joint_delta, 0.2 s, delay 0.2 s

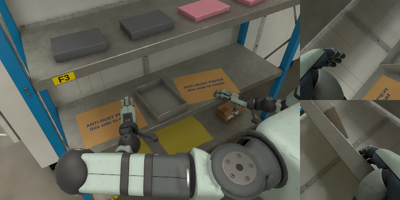R joints 63 49 43 81 -57 0 -99, 512 -216 501, 53 38 -76, 62 44 65, 81, tips 13 -31 89, 18 111 89, 3 112 90, -11 111 88. L joints 103 62 24 114 -47 23 -98, 538 243 665, 62 -25 -75, -71 23 -67, 81, tips 13 24 95, 18 -103 96, 3 -103 97, -11 -104 93. Torso joints 479. Camera -69 429 1336, 66 -29 -69, -46 -89 -6

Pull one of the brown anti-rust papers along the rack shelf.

R448479528610428698386500t500500500i500498501m500497501r500500500 L500500500500501500501500t500500500i500500500m500500500
